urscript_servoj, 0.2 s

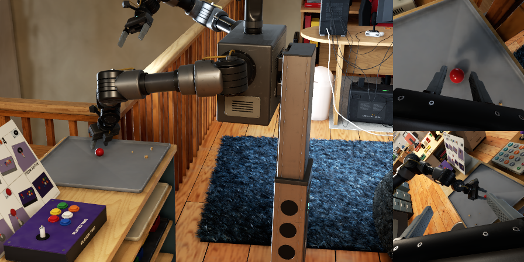R joints 98 47 -67 92 -67 36 -84, 569 -179 1298, 8 82 -57, 87 -33 -36, 110. L joints 84 10 -114 78 -32 -17 -65, 651 -5 915, 44 -37 -82, -64 -77 0, 46. Torso joints 819. Camera -295 1952 1784, 25 -90 -36, -96 -27 0
servoj([1.7052, 0.8191, -1.1761, 1.5988, -1.1691, 0.6269, -1.4718]) # right
rq_move(0) # right
servoj([1.4695, 0.1685, -1.9969, 1.3634, -0.5634, -0.2965, -1.1390]) # left
rq_move(148) # left
set_torso([0.819])

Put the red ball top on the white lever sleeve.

servoj([1.7051, 0.8194, -1.1756, 1.6001, -1.1688, 0.6266, -1.4709]) # right
servoj([1.4215, 0.1569, -2.0135, 1.3164, -0.5178, -0.3001, -1.1763]) # left
